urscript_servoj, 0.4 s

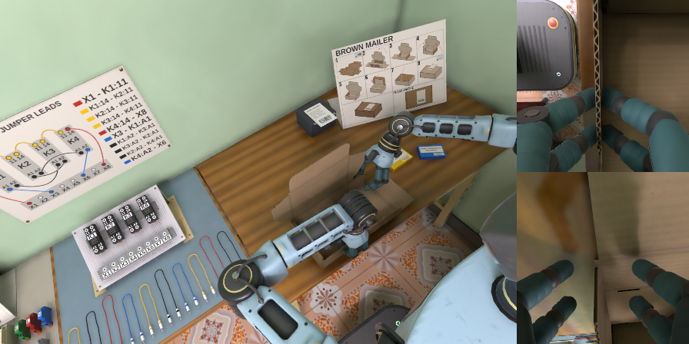R joints 63 57 -77 91 -75 64 29, 492 -188 31, -1 54 -84, -100 6 5, 49, tips 19 -32 131, 19 33 131, -19 32 131, -19 -33 131. L joints 73 22 -90 116 -109 92 93, 344 9 50, 4 0 -100, 100 0 4, 0, tips 19 4 130, 19 -9 130, -19 -8 130, -19 5 130. Torso joints 661. Base. Camera 105 281 888, 59 -18 -79, -50 -85 -18
servoj([1.0962, 0.9876, -1.3438, 1.5832, -1.3028, 1.1208, 0.5004]) # right
rq_move(144) # right
set_thumb([0.019, -0.032, 0.131]) # right
set_index([0.019, 0.033, 0.131]) # right
set_middle([-0.019, 0.032, 0.131]) # right
set_ring([-0.019, -0.033, 0.131]) # right
servoj([1.2704, 0.3912, -1.5636, 2.0207, -1.9085, 1.5995, 1.6213]) # left
rq_move(255) # left
set_thumb([0.019, 0.004, 0.130]) # left
set_index([0.019, -0.009, 0.130]) # left
set_middle([-0.019, -0.008, 0.130]) # left
set_ring([-0.019, 0.005, 0.130]) # left
set_torso([0.661])
set_base([0.000, 0.000, 0.0000])

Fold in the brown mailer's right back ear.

servoj([1.0516, 1.1142, -1.3715, 1.8903, -1.3914, 1.0183, 0.7405]) # right
rq_move(145) # right
set_ring([-0.019, -0.032, 0.131]) # right
servoj([1.2617, 0.3938, -1.5735, 2.0148, -1.9173, 1.5899, 1.6174]) # left
set_thumb([0.019, -0.017, 0.118]) # left
set_index([0.019, 0.019, 0.113]) # left
set_middle([-0.019, 0.021, 0.112]) # left
set_ring([-0.019, -0.021, 0.112]) # left
set_base([0.000, 0.000, 0.0001])
